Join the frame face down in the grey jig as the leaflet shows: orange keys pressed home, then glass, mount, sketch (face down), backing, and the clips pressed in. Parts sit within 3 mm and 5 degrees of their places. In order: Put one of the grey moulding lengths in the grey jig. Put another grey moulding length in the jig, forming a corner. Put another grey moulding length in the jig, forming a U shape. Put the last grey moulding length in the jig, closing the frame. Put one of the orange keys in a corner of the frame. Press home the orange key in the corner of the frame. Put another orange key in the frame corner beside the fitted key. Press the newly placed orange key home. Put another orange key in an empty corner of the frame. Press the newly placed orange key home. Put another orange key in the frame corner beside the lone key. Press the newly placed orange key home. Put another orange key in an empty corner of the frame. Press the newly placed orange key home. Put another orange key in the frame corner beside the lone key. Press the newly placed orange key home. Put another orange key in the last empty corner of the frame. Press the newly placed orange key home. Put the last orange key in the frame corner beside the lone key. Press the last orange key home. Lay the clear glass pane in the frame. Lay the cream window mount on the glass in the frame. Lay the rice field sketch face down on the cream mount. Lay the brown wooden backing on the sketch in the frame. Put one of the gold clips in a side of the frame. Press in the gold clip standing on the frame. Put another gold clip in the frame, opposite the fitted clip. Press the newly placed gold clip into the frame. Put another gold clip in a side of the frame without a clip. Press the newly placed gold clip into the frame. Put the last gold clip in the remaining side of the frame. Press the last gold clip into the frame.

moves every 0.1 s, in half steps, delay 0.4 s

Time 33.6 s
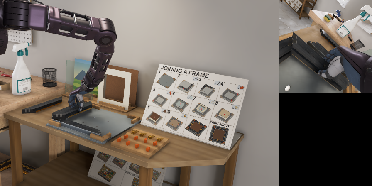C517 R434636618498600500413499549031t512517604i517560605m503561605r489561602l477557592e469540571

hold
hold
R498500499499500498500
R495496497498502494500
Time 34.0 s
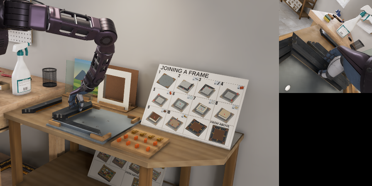C517 R435636618498600500413498549031t511517604i518561605m503561605r489561602l477557592e469540571

R493492498500504492500
R492488500
R492484502
R494488500t502522494i500487497
hold
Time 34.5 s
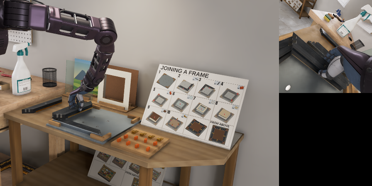C517 R435636617500600499413500549031t512518604i518561605m503562605r490562602l477557592e469539571

R498498499
hold
hold
R498500501
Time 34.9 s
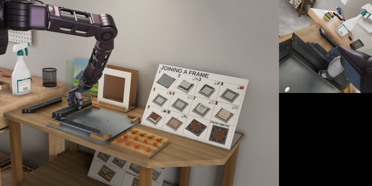C517 R434633618502600500414502550031t512517604i518561605m503562605r490562602l477557592e469536572

R498502501500502500500
R500504500
R499506498
R499506498
R501506498
R501504498
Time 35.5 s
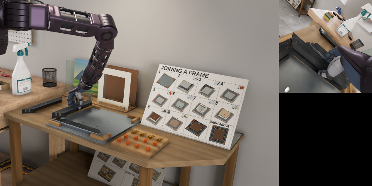C517 R434634618502600499414502551031t512517604i518561605m503562605r490562602l477557592e469536573

R501504496
R501506498
R499508498
R498510499t503522494m501493498r499497499
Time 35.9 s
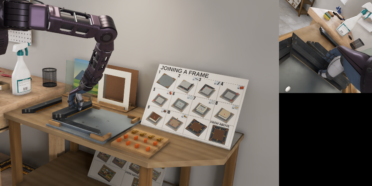C517 R434635618502600500414502551031t512517604i518561605m503562605r490562602l477557592e469537572

R496510499
R498510499
R498510501
R496510501
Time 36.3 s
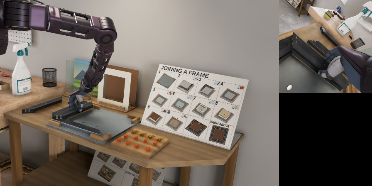C517 R435637617502600499414502551031t512517604i518561605m503561605r490562602l477557592e469539572

R496510501
hold
R498502499
hold
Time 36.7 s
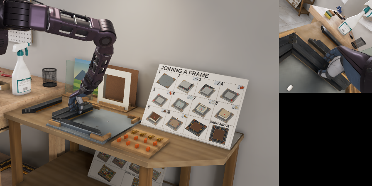C517 R435639617502600499414502551031t513517604i518561605m504561605r489561602l477557592e468541572

hold
hold
Rt501517496i499490498m500495499r500498500
Rt500506499i500497499m500498499r500499500
Rt500499500i500501500m500501500r500501500l500501500
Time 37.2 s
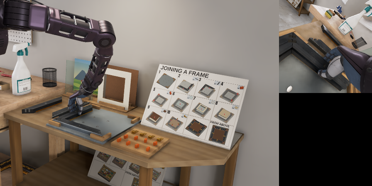C517 R434640617502600500414502551032t513517604i518561605m504561605r489562602l477557592e468542572

Rt500497500i500503500m500503500r500503500l500504500
Rt500495500i500505500m500505500r500505500l500506500
Rt500495500i500505500m500505500r500505500l500510500
Rt500497500i500503500m500502500r501503500
Rt500499500
Rt500501500
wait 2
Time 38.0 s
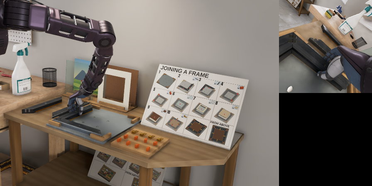C517 R434640617502600500414502551041t512512604i518566605m504566605r489566602l477564592e468542572

R494470502
R486444508
R459448529501500502500
R426474547
R404492564
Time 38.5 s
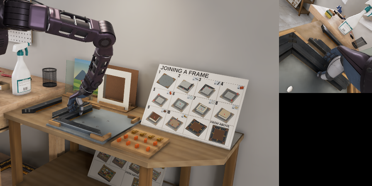C517 R434640617502600499414502551042t512512604i518567605m504567605r490567602l477568592e468542572

R398498570
R398498570500502500500
R397498568
R395498569502502501500
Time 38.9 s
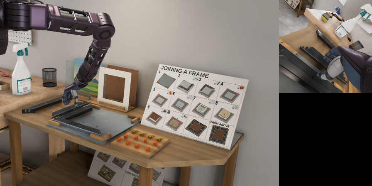C517 R425632624501600500414501551042t512512604i518567605m504567605r490567602l477568592e466535578

R397500566
R418510554
R442520536
R472518517
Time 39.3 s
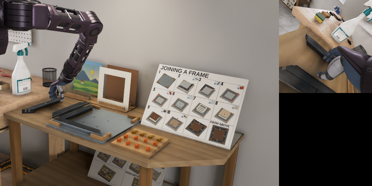C517 R405632638501600499414501552042t512512604i518567605m504567605r490567602l477568592e452536594

hold
hold
hold
hold
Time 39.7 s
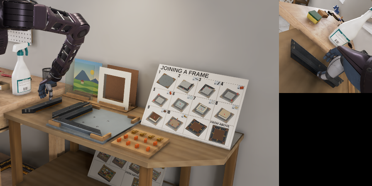C517 R391635648500600500414501552042t512512604i518567605m504567605r490567602l477568592e437539603

R498514499
R499528496500498500500
R499536496
R499532496
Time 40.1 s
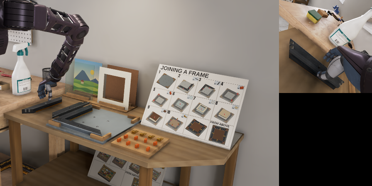C517 R390635648500600500415500552042t512512604i518567605m504567605r490567602l477568592e436540604

R498520499
hold
R498500499
hold
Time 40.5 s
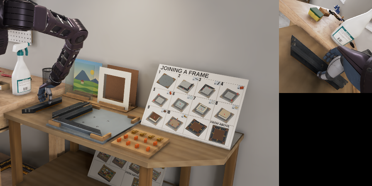C517 R391641647500600500414500551042t512512604i518567605m504567605r490567602l477568592e435545603

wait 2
Rt500506500i500494500m500494500r500494500l500496500
Rt500502500i500498500m500499500l500495500
Rt501510499i499495499m500498500r500494500l500495500
Rt500504500i500494500m500495500r500495500
Rt500499500i500495500m500495500r500501500l500497500
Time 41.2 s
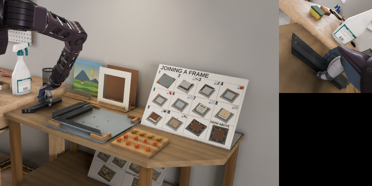C517 R391642647500600500414500551042t512512604i518567605m504567605r490567602l477568592e435548602

Ri500501500m500498500r500501500l500497500
Rt500511498i500498499r500499500l500497500
Rt501521496i500494499m500499499
Rt502525494i499489498m500496499r500497499
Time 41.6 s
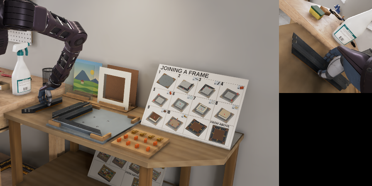C517 R391642647500600500414500551034t513516604i518563605m504563605r490562602l477563592e435548602

Rt502522494i499488497m500494498r500496499
Ri499486497m500492498l500498500
hold
Ri500486497
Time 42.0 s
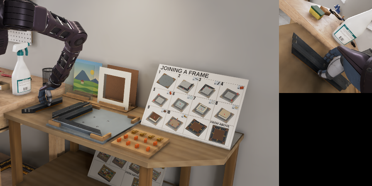C517 R391642647500600500414500551032t513517604i518562605m504562605r490562602l477560592e435548602

Rt501522494
R498482499
R498452499
R508434498500506500500
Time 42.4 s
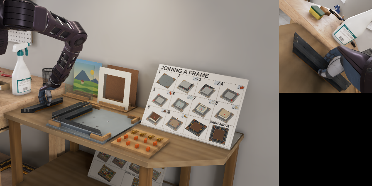C517 R391642647500600500414500551031t513518604i517562605m503562605r489561602l477558592e435548602

R525436493500514500500
R554456486500530500500
R584478479500544500500
R603494476500554500500
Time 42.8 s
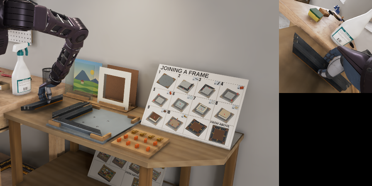C517 R391637648500600500414500551031t513518605i517562605m503562605r489561602l477558592e436544603

R611498473500560500500
R613498473500560500500
R609498474500560500500t500522493m500494498e555494446
R609500474500560500500e553500440
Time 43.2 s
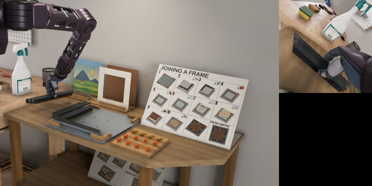C517 R403630645500600500428500569031t513518605i517562605m503562605r489561602l477558592e445534599

R609500474500560500500e553508432
R610500471498558499500e551516425
R611498473499558498500e544520424
R611498473499560498500e538524424
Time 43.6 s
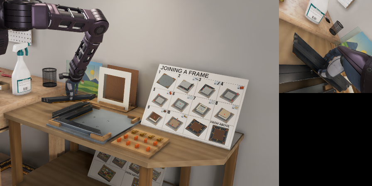C517 R423629640500600500457500590031t513518604i517562605m503562605r489561602l477558592e458533588

R609498474500560500500e531530428
R609498474500558500500e524526434
R609500474500558500500
R589508478499548498500
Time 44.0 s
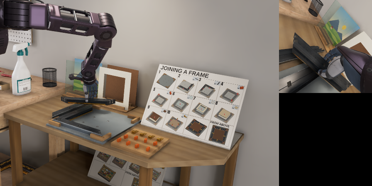C517 R448630635500600500502500600031t513518604i517562605m503562605r489561602l477558592e468535574

R555518488501530498500
R524520495501514498500
R506512498t499522494
hold
